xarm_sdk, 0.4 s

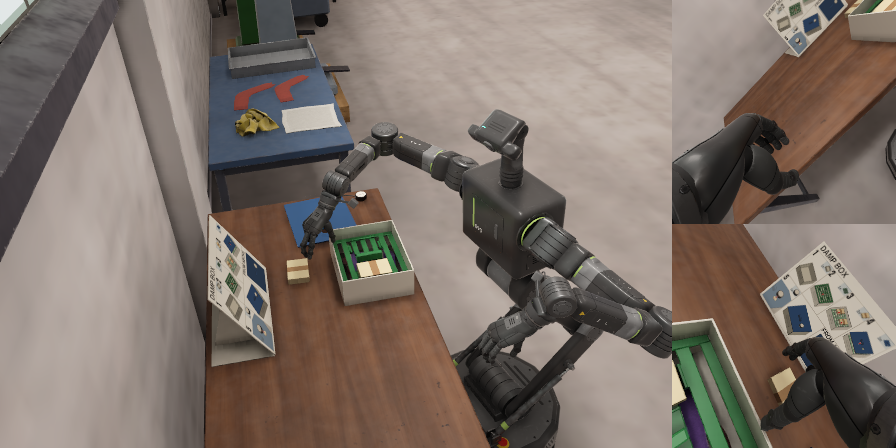R 508 -319 139, 0 1 -100, 95 32 0, 96, tips 15 -10 124, 24 103 125, 6 104 125, -10 40 66, -21 39 59. L 309 388 215, 0 0 -100, -90 44 0, 40, tips 15 -19 125, 21 -74 125, 4 -75 125, -12 -75 121, -28 -76 109. Base. Camera 1015 1189 1356, -29 -76 -58, -91 40 -7
right.set_servo_cartesian([508.3, -319.0, 138.5, 179.9, -0.8, 108.7])
right.set_gripper_position(850)
right.move_thumb(14.9, -9.6, 123.5)
right.move_index(23.8, 102.7, 125.3)
right.move_middle(6.3, 103.5, 125.5)
right.move_ring(-10.2, 39.9, 65.8)
right.move_little(-21.1, 39.1, 59.3)
left.set_servo_cartesian([309.0, 387.6, 214.5, -180.0, -0.2, -116.0])
left.set_gripper_position(358)
left.move_thumb(14.8, -19.1, 124.7)
left.move_index(21.3, -74.4, 125.3)
left.move_middle(4.0, -74.5, 125.0)
left.move_ring(-12.3, -74.6, 121.4)
left.move_little(-27.8, -76.4, 108.7)
base.move(0.0, 0.0, 0.0)

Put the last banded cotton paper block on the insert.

right.set_servo_cartesian([560.6, -366.8, 110.8, 180.0, -0.5, 82.8])
right.move_thumb(15.0, -9.7, 123.5)
right.move_index(23.7, 102.7, 125.6)
right.move_middle(6.3, 103.7, 125.5)
right.move_ring(-10.2, 39.9, 65.1)
right.move_little(-20.7, 39.1, 59.4)
left.set_servo_cartesian([309.2, 387.5, 214.4, -180.0, -0.1, -116.0])
left.move_middle(3.8, -75.1, 125.1)
left.move_little(-28.5, -76.4, 109.2)
base.move(0.0, -0.2, 0.0)
